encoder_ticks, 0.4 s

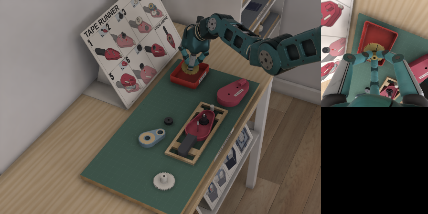R joints 16 40 46 24 -36 144, 684 -146 96, 23 -5 -97, -97 -9 -22, 10, tips 0 -14 152, 12 7 152, -11 7 152. Torso joints 766. Camera -172 821 1098, 53 -50 -68, -71 -70 -3
2232,2498,2571,2321,1634,3691,10,0,-14,152,12,7,152,-11,7,152,766

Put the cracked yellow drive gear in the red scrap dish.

2232,2500,2553,2332,1656,3679,0,0,-7,149,1,1,147,0,0,146,766
